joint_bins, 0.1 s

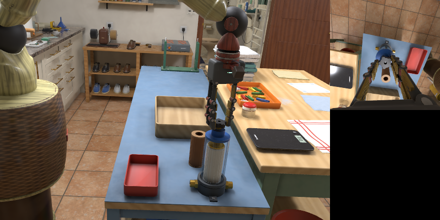R joints 31 34 22 65 0 58 -118, 647 -362 246, 0 -1 -100, -100 5 0, 41. Torso joints 302. Base. Camera 241 -1096 597, 28 88 -37, 96 -28 5

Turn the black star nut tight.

128 128 128 128 128 128 168 54 128 128 128 128
